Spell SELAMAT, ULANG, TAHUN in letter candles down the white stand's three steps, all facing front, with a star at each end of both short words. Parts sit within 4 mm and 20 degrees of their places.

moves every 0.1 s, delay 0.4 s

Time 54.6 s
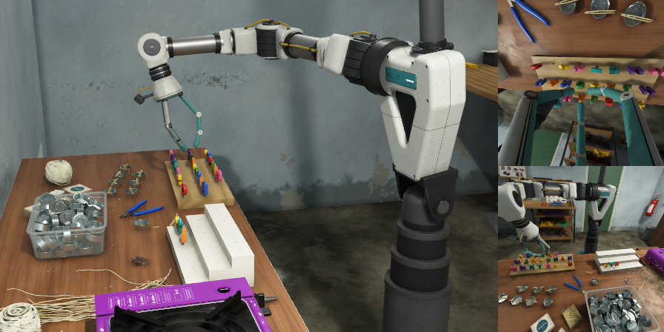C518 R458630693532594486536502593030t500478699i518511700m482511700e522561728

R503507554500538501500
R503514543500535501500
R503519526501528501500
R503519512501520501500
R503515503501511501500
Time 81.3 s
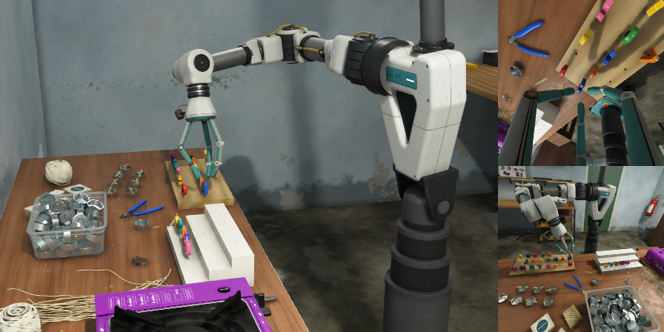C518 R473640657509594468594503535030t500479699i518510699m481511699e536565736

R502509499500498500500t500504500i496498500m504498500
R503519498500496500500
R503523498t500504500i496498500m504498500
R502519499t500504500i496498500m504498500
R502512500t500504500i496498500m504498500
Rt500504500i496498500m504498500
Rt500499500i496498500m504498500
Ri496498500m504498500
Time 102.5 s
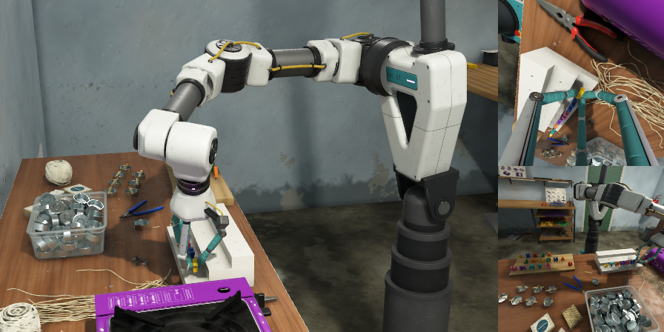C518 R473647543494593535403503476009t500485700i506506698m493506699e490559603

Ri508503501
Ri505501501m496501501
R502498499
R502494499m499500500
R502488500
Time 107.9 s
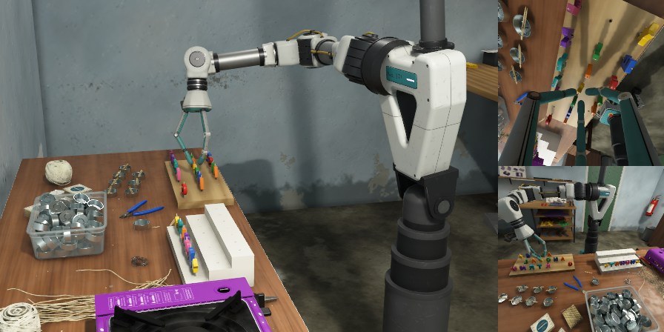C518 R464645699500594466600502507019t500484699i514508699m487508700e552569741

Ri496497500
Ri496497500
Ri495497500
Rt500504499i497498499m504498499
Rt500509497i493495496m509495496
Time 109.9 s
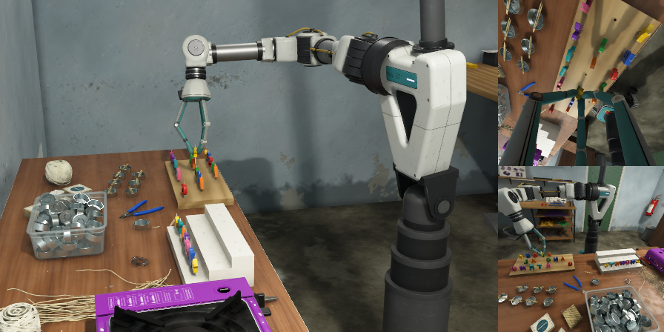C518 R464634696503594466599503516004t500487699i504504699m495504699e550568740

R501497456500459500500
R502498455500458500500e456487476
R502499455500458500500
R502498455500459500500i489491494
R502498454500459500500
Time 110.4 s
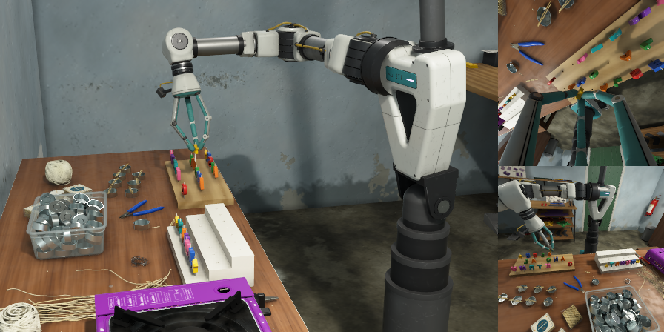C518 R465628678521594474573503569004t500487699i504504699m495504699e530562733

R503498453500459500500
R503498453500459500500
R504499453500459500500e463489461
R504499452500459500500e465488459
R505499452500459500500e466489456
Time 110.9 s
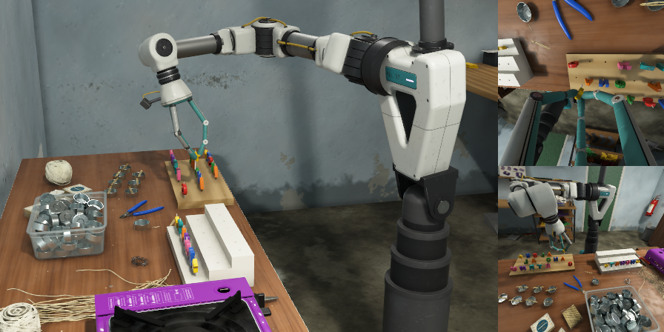C518 R466628661533594491520503598004t500487699i504504699m495504699e512557720

R505499452500459500500e469492456
R506499452500459500500e472493456
R507498452500459500500e475493456
R507498452500459500500e477492454
R507498452499459500500
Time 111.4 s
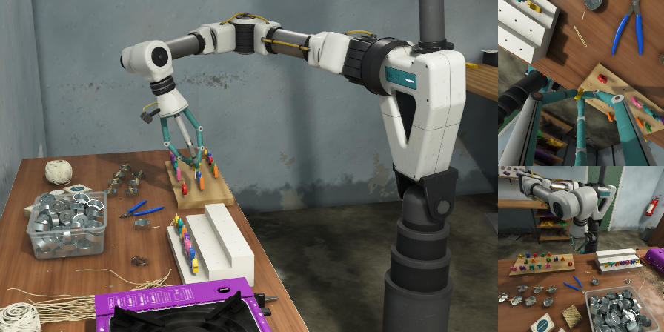C518 R467628644533594510466502594004t500487699i504504699m495504699e499553706

R508499452499459500500
R509499453500459500500
R509500453500458500500i490490494m510492495
R509502454500460500500
R509506456500462500500e491497460
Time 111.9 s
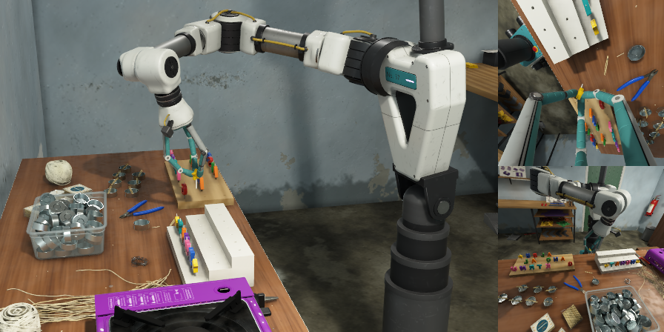C518 R468628625521594527418502557004t500487699i504504699m495504699e488549686

R508511465500467500500e494499469
R506516478499474501500
R504516491499483500500
R503513498
R501508500500497500500
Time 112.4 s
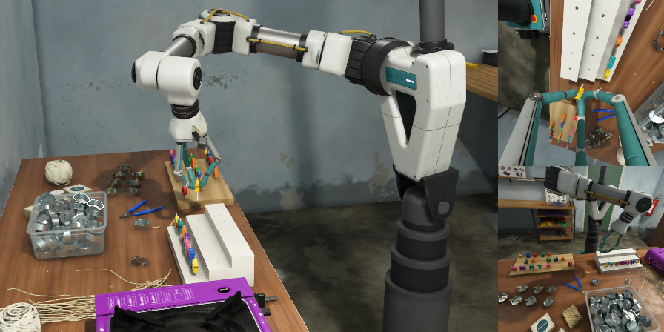C518 R470630604501594535400503496004t500486699i504503699m495504699e482547664

R501503499
hold
hold
hold
Rt500512495i490490495
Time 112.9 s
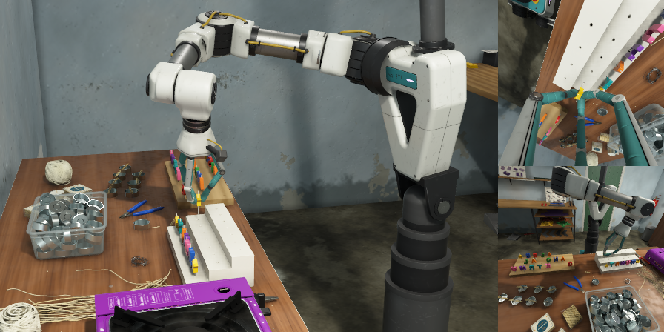C518 R471635600494594534403503476004t500486699i504503699m495504699e481548663

hold
hold
hold
R501499500
R500501500501500500500
R499503500502500501500
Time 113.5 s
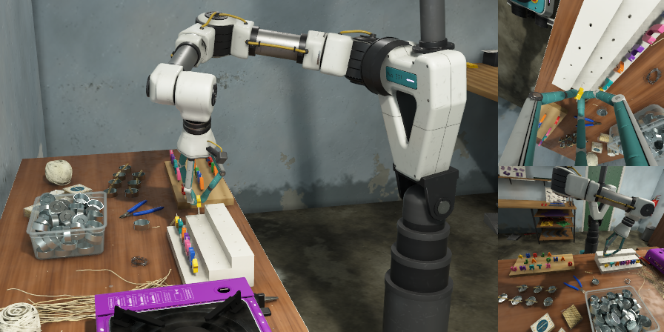C518 R471636600494594534403502476004t500486699i504503699m495504698e481548662

R499505499503500501500
R500506499
R501506499
R501505500
R501504500
R501504499
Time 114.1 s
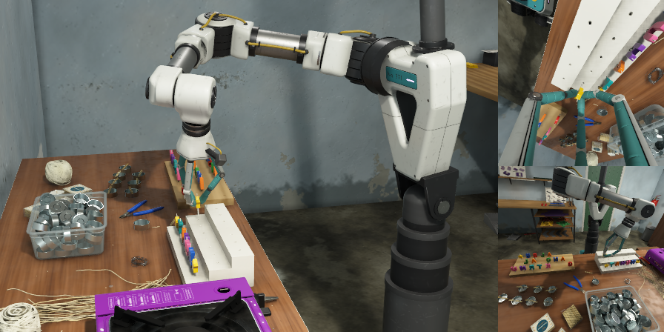C518 R470637600494593535403502476004t500486699i504503699m495504698e481549661

R501504499
R502505499
R502504500t500512496i491490495m512493495
hold
hold
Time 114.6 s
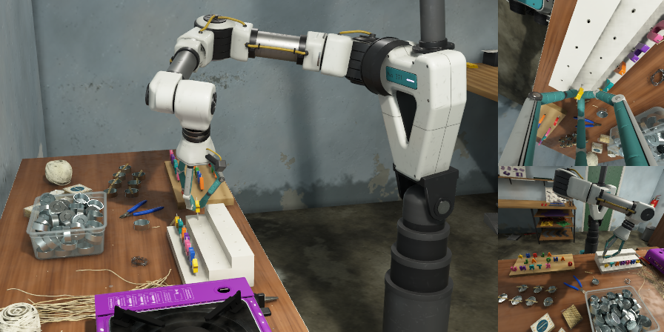C518 R470639600493593536403502476004t500486699i504503699m495504698e481550660

hold
Rt500509497i492492496m509494496
Rt500504499i497497499m503498499
Rt500499500i501500500m499500500
Rt500499500i501500500m499501500
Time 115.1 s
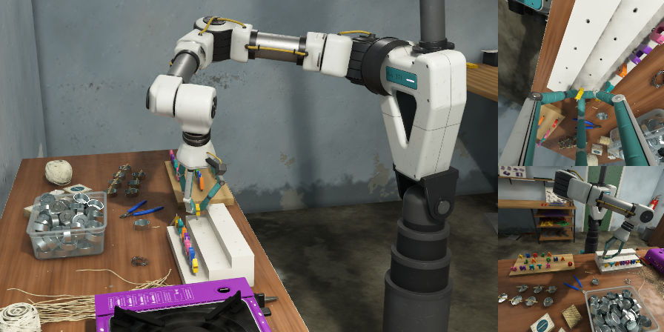C518 R470641600493593536403502476004t500487699i504503699m495504698e481551660

Rt500499500i501501500m499501500
Rt500498500i502501500m498501500
Rt500495500i506503500m495503500
Rt500492500i512506500m490505500
Rt500495500m491504500
Rt500499500
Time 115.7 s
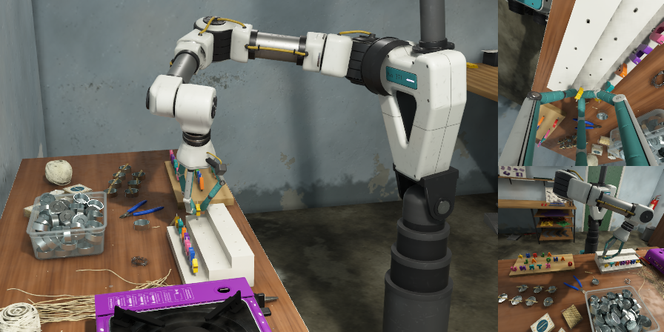C518 R470641600493593536403502476008t500484699i506505699m494505699e481551660

R501498499t500501500m497501500
R501495499i501500500
R501490499t500501500
R501480500
R500471504
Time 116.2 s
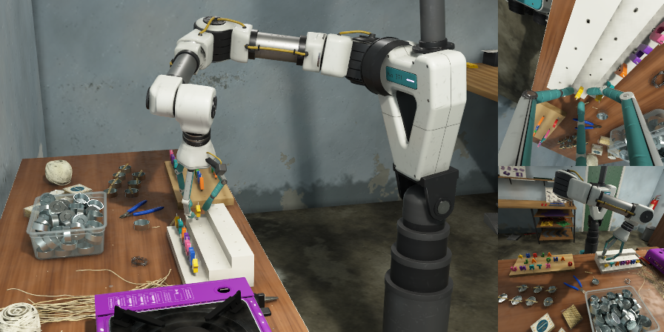C518 R470641600493593536403502476029t500477699i518511699m483510699e481551660

R496471517500505500500
R492478534500511500500
R488488548500520500500e510497544
R486494554500528500500
R485497556500534500500
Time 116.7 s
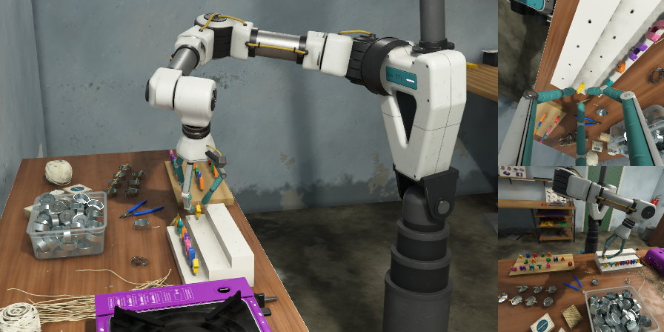C518 R470635601493593536403502476030t500479699i518511699m482511699e482547663

R485498557500537500500
R485499558500539500500
R486499558500539500500
R486499558500540500500
R487498558500539500500e522507541
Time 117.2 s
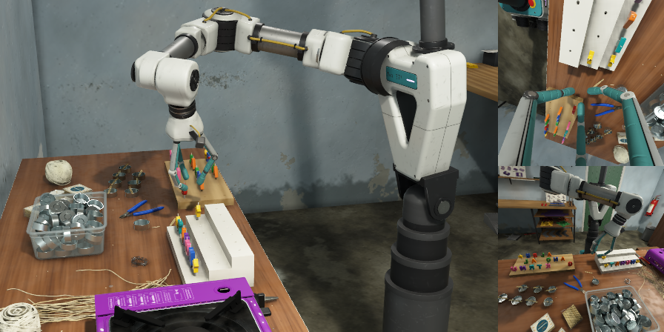C518 R465630622506593536401502511030t500479699i518511699m482511699e487548682

R487498558500539501500
R488498558501539501500
R489499558501540501500
R489499558500540500500
R490499558500539500500
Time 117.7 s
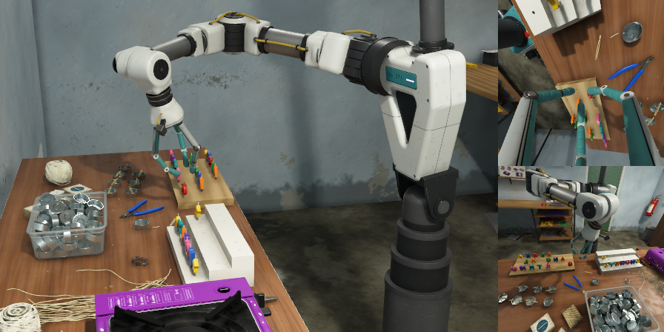C518 R460631643524593527420503560030t500479699i518511699m482511699e494551697

R490499558500539500500
R491498558501539501500e523505524
R491498558501539501500
R492498557501539501500
R493499557501540501500
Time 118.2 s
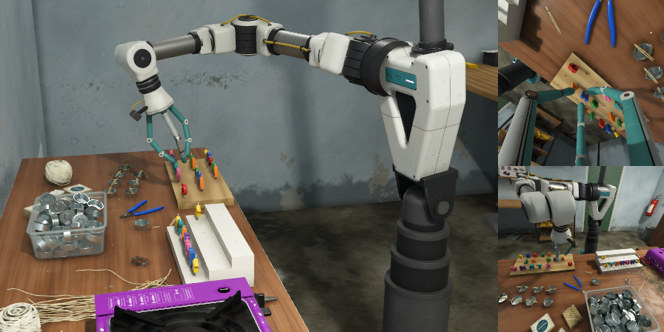C518 R455631670535593507472503596030t500479699i518511699m482511699e506556714

R492499556501540501500
R493498556501539501500
R493498555500539501500
R493498555500539501500
R493499554501540500500
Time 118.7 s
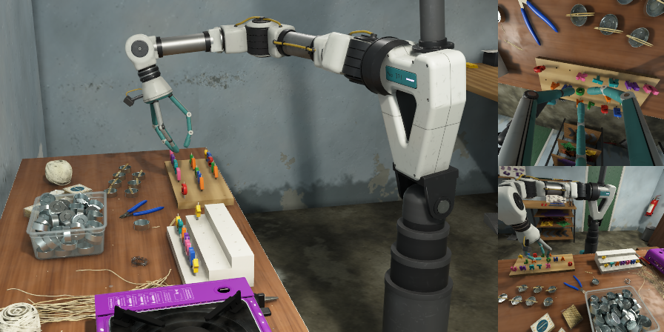C518 R451631693533594487530503595030t500479699i518511699m482511699e516558723

R494501553501539500500
R495507547501538500500
R496513540501535501500
R499518526501528501500
R501519512501521501500
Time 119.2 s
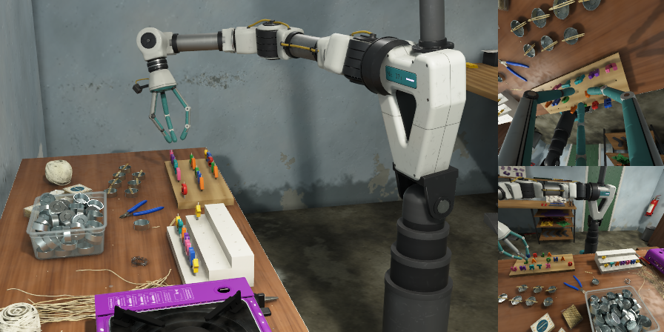C518 R446631716520594471578503563030t500479699i518511699m482511699e522561728

R502516503
R502510499500506500500
R502505499
hold
hold
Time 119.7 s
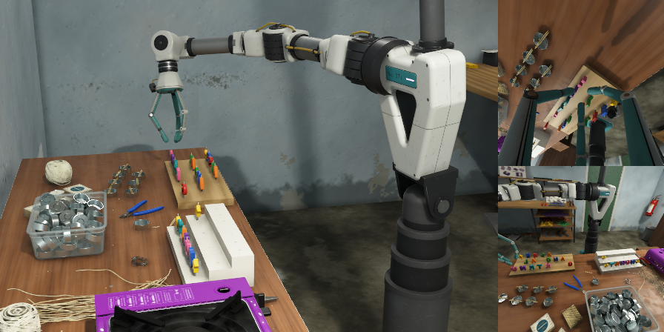C518 R444637728507594466596503527030t500479699i518511699m482511699e527563731

hold
hold
hold
hold
hold
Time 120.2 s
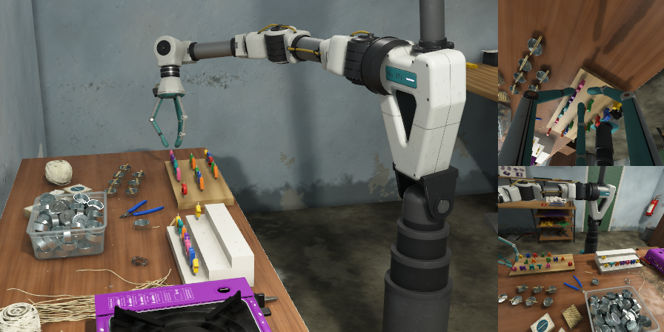C518 R444640729505594466598502522030t500479699i518511699m482511699e528564731

hold
R502498498
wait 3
R502508498500501501500t500501500i498499500
R502518497t500504500i496497500m503498500
R502522498
R502519498500501500500t500504500i496498500
R502511499t500504500i496498500m503498500
Rt500504500i496498500
Rt500504500i496498500m503498500
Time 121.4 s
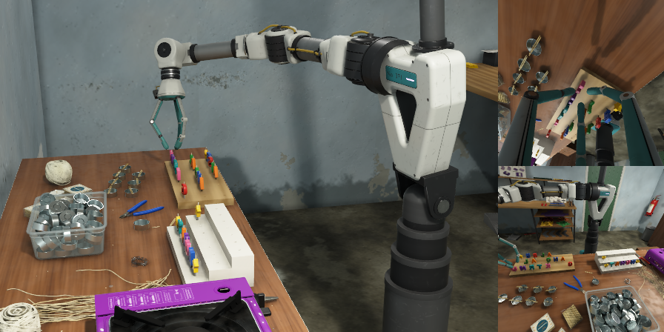C518 R444644728504594466598503521025t500481699i516509699m483510699e528565732

Rt500504500i496498500m503498500
Rt500499500i496498500
Ri496497500m499501500
Ri496497500
Ri496497500
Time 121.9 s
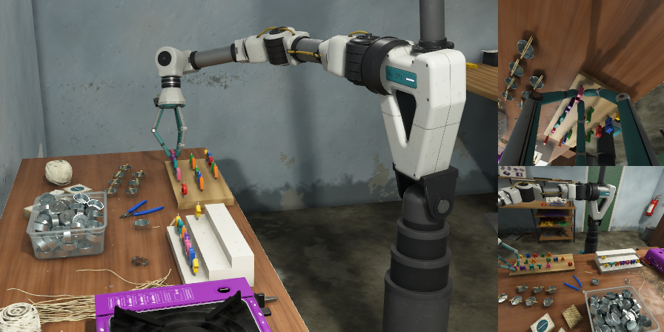C518 R444648728504594466598503520014t500487699i510506699m487507699e528565731

Rt500502500i498499499m502499500
Rt500506498i494496497m508495498
Rt500505498i496497497m506496498
Ri496497497m505497498
R502496499t500506498i495495497m505497498
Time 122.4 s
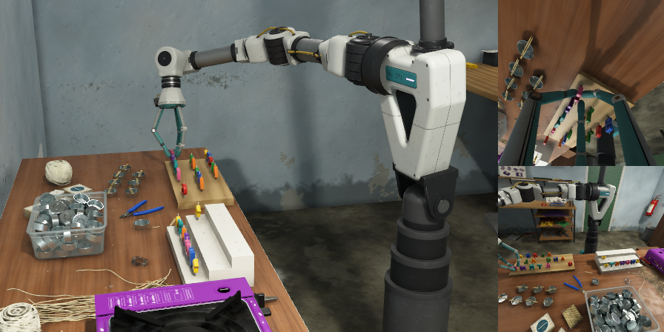C518 R444648728504594466598503520012t500485699i505503700m486508699e528565731

R502491498i494495497
R502481497m504496498
R503469494m505496498
R504458487500497500500
R506451477500492500500
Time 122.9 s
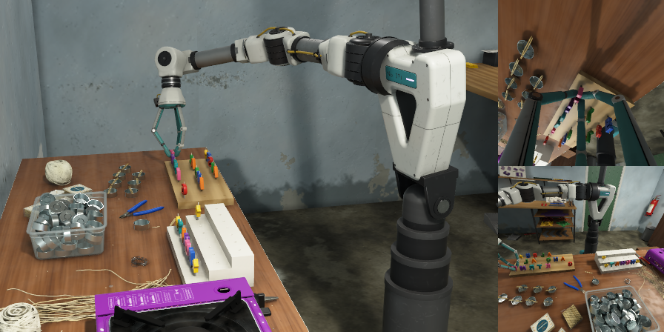C518 R444648728504594466598503520005t500487698i502503698m492505698e528565732

R508452466500484500500
R510457456500475500500
R511466449500468499500
R511474443500463499500
R511482439500461499500
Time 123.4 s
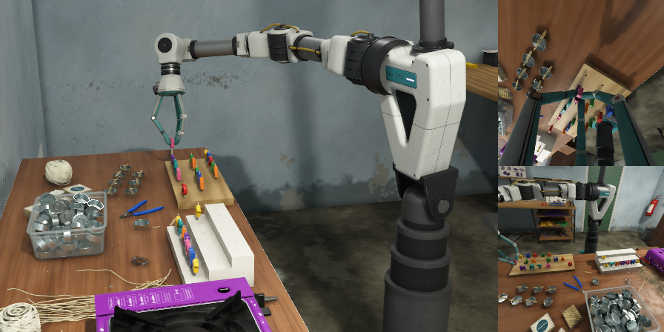C518 R445633723506594466597503525004t500487698i502503698m492505698e530563733

R511488438500460500500
R512492437500460500500e474488483
R512495436500460500500e472487480
R513496435500460499500e471486477
R513498435500461499500
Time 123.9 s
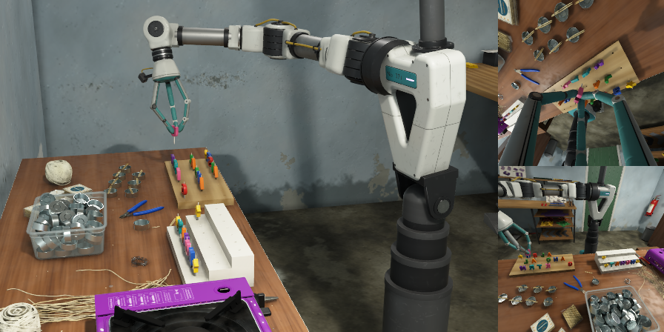C518 R449622704519594472577503563004t500487698i502503698m492505698e525561730

R513499435499461499500
R514498434499461500500
R514499434499460500500
R514499433500460500500e468491463
R515499433500460500500e468488459
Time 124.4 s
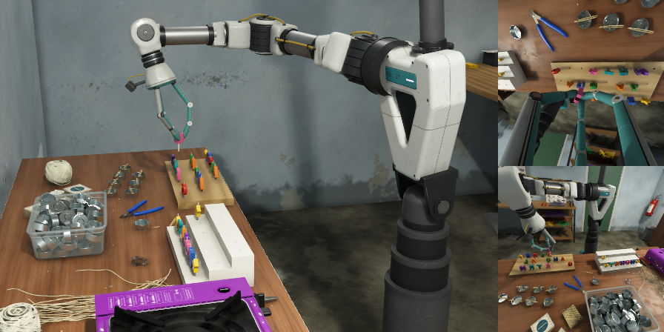C518 R455620675533594490523502597004t500487698i502503698m492505698e511555719

R515498433500461500500
R516498433499461500500
R517499433499461500500
R517499433499460500500
R518499433500460500500e476493446
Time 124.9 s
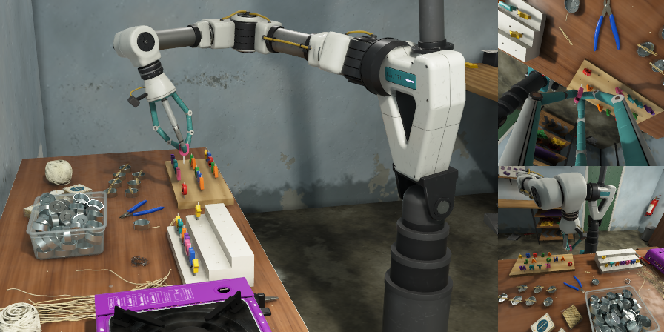C518 R460620649533594510465502594004t500487698i502503698m492505698e498550703

R518499433500461500500t500506498i493495497e478491441
R518499433500461500500i494495497e483485441
R519502434499461500500t500507498i493494497m506496498e487482439
R519508436499460500500t500506498i494495497m505497498e490487440
R518517445500461500500t500507498i493494497m506496498
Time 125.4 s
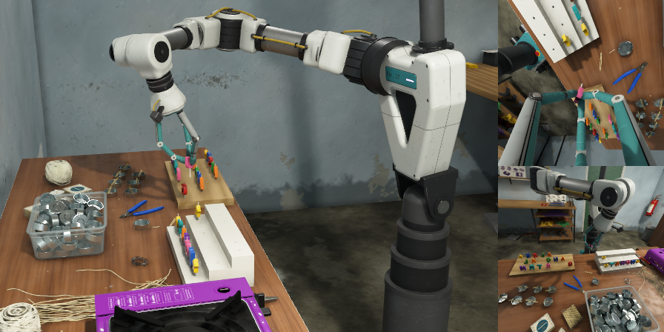C518 R465620624523594525423502563004t500487698i502503698m492505698e488548685

R514527458500463500500t500508498i491493496m507495497
R510532474500468500500t500509497i490493495m509494496
R506529487499476500500t500505498i494495497m504497498
R504522495499484500500
R502514499t500506499m505496498
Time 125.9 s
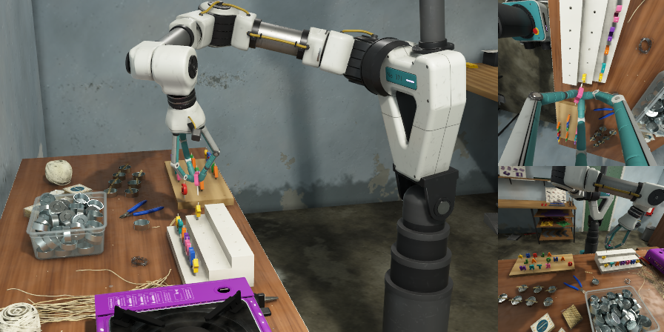C518 R471623597506594534401502510004t500488698i502503698m492505698e482542659

R502507499t500506499
R501503500
hold
hold
hold
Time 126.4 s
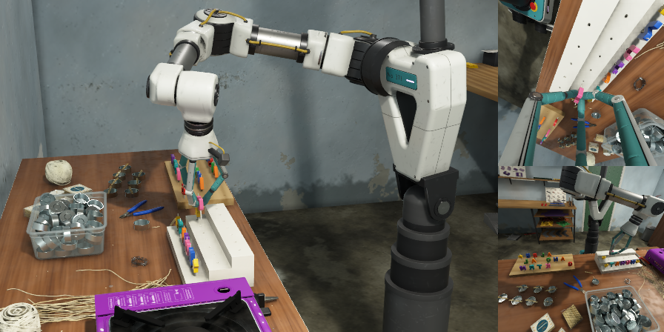C518 R473635591494594534403502476004t500488698i502503698m492505698e481546653

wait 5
R501499500
hold
hold
R501501500501501501500
R501503500502504502500
R501505500503506503500
R501505500
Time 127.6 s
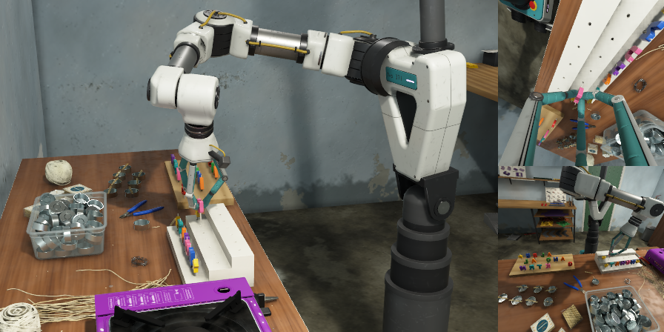C518 R473635591494594534403502476004t500488699i502503698m492505698e481547653

R501505500501503502500
R501505500
R501505499
R501505499
R501505499
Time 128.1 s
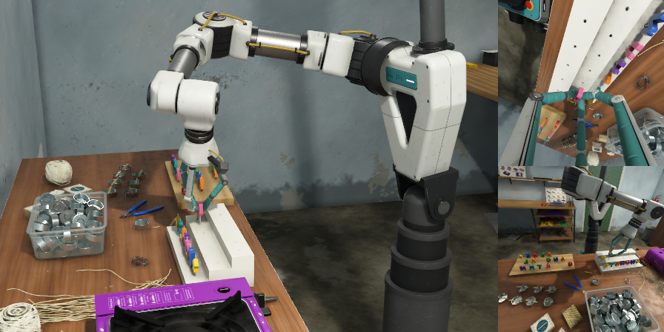C518 R472637591493593537402500481004t500488699i502503698m492505698e480547651

R501505500
R501505500
hold
hold
hold
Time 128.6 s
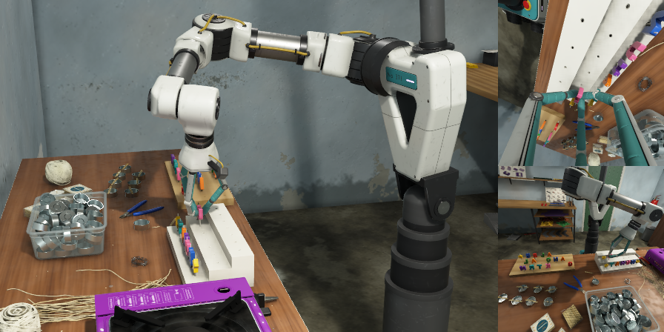C518 R472640591493593537402500482004t500488699i502503698m492505698e480549651

hold
Rt500503499i497497499m503498499
Rt500501500i499500500m501500500
Rt500499500i501500500m499500500
Rt500498500i501501500m498500500
Rt500498500i502501500m498501500
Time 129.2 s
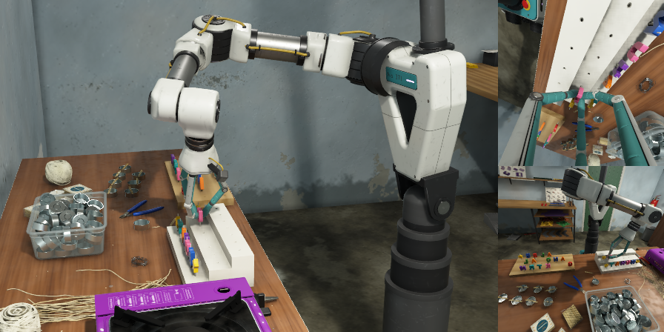C518 R472641591493593536402500482004t500488699i502503698m492505698e480550651

Rt500498500i503501500m497501500
Rt500492500i511505500m492504500
Ri513506501m493503501
Rt500496500
Ri505502501m498501501
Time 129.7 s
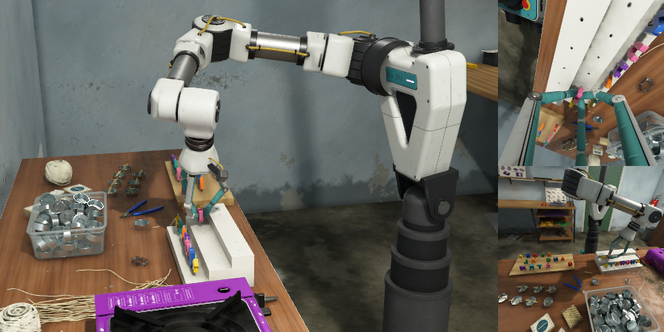C518 R472641591493593536402500482009t500485699i504504699m490507698e480550651

R502497499i502501500
R502494499
R502486500i501500500
R501475502
R501468509500502500500e504482512
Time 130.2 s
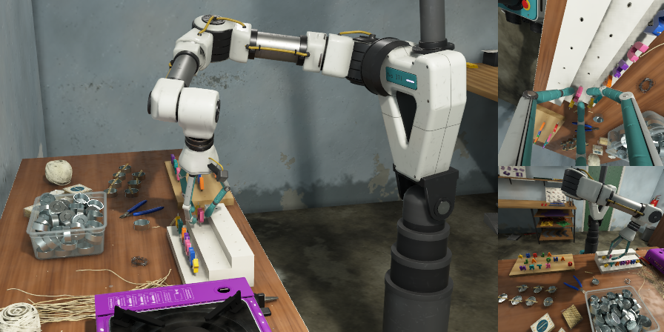C518 R472641591493593536402500482028t500478699i517510699m483510699e480549651

R500467520501508499500
R500473532500516499500
R498482542500526498500
R497490548500533498500
R497495550500539497500
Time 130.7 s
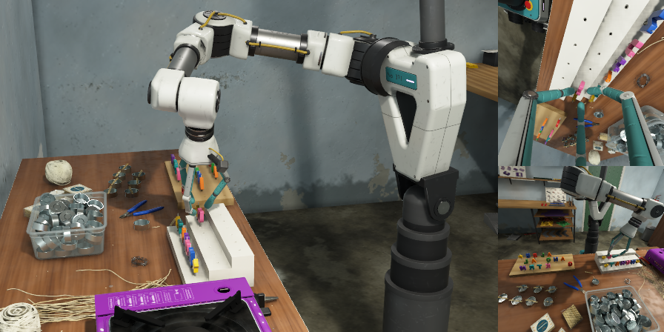C518 R472633593493593536401500483029t500478699i518510699m482510699e481544654

R498498551500541497500
R499499552499542498500
R499499553499542498500e520509558
R500499553499542498500
R501498553498542498500
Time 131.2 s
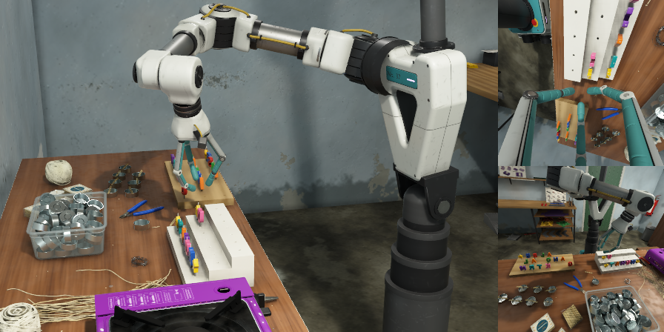C518 R472627611512593535403503525029t500478699i518510699m482510699e485545674

R501498553498542499500
R502498553498542499500
R504499553498542499500
R504499553498542500500
R505499552498542500500
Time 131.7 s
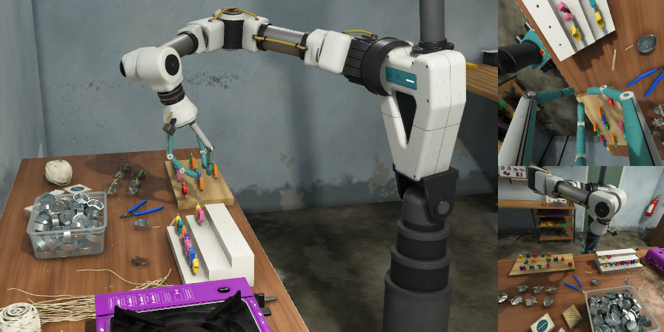C518 R473627631531593521432506573029t500478699i518510699m482510699e492549694

R506499552498542501500
R506499551498542501500
R507499551498542501500
R507499551498542501500
R507499550498542501500
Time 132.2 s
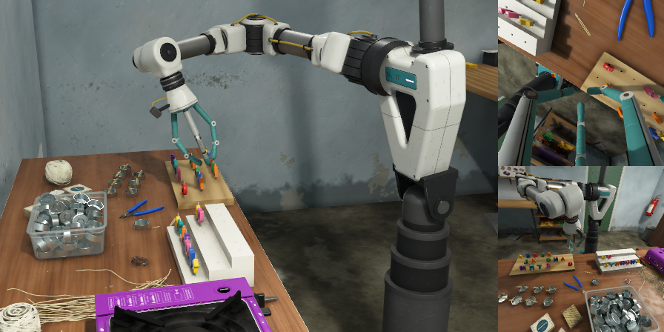C518 R474627652536593495487510599029t500478699i518510699m482510699e511556719

R508499549498542502500e562523524
R508498548498542502500e563525521
R509498546499542502500e561526516
R508501546499542502500e557525511
R508504544499542502500e556524507
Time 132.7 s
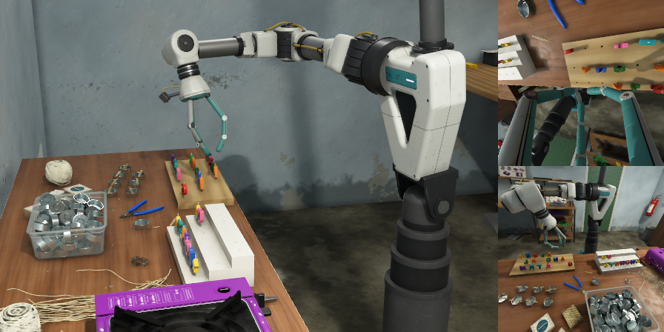C518 R475627672525593472547514587029t500478699i518510699m482510699e536564736

R507510540500541503500
R507520533500539503500
R507527522500534502500
R505527512500527501500
R503521504500518501500e519510498
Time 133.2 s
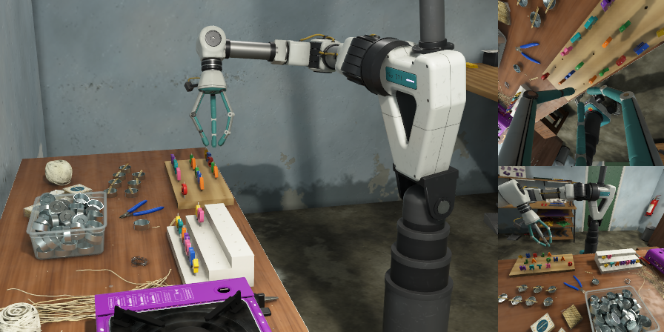C518 R477628692500592462589518543029t500478699i518510699m482510699e563575742

R502514500501510501500e511506499
R501507499e504505499
R501503499
hold
hold
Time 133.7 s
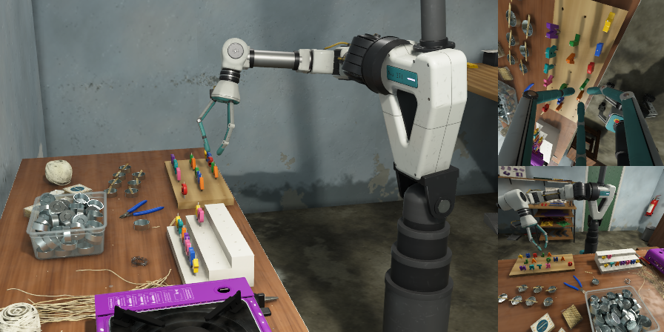C518 R477638702480592466598520497029t500478699i518510699m482510699e580581742

hold
hold
hold
hold
R501512499500496500500t500504500i496498500m504498500
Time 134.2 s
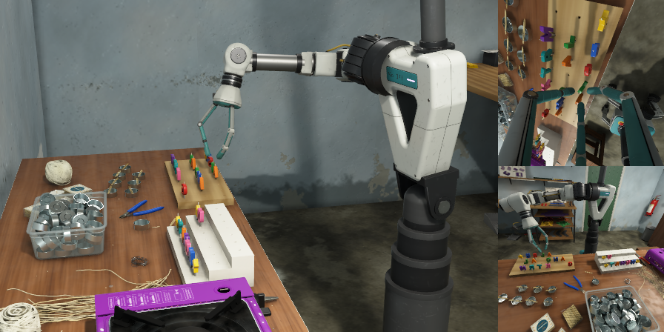C518 R477640702478592467598521495029t500478699i518510699m482510699e581581742

R501524500500493500500
R501530500500493500500i496498500m504498500
R501526500t500504500i496498500m504498500e496505499
R501516499i496498500m504498500e497505499
Rt500504500i496497500m504498500
Rt500499500i496497500m504498500
